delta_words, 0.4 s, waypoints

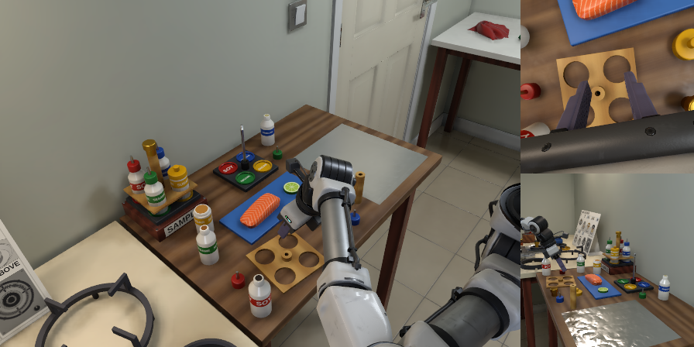R 36 652 637, -30 89 33, 74 0 67, 42. Base. Camera 735, -3 62 79, 100 5 0

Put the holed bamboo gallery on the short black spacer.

R right 14 near 43 tipaway 0 open 1
